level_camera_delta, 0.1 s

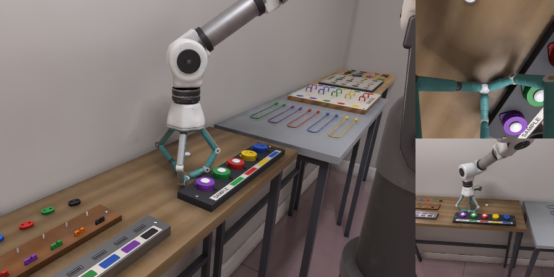R -29 394 716, 3 100 -2, 81 -3 -59, 13, tips 0 -12 167, 12 7 167, -11 6 167. Base. Camera 374, 2 35 93, 100 -6 0

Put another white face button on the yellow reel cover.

R500498500500500500487t500505497i491495495m508496495 B500500500
